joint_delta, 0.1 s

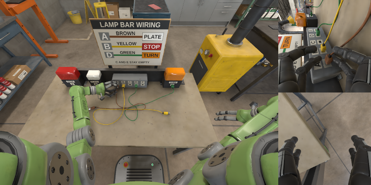R joints 57 -27 90 53 70 -151 131, 315 -512 908, 11 2 -99, -54 -84 -8, 126, tips 18 -74 147, 18 74 147, -18 74 147, -18 -74 147. L joints 24 2 41 48 108 -110 -53, 593 160 877, 38 -87 -31, -11 29 -95, 32, tips 18 24 130, 18 -24 130, -18 -15 147, -18 29 147. Torso joints 662. Base. Head 0 54. Camera 106 0 1499, 58 0 -81, 0 -100 0

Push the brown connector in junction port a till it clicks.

R501500500500500500500500 L498461524545467493489499t500500501i500500500m500499500r500501501 B500500500 E500500
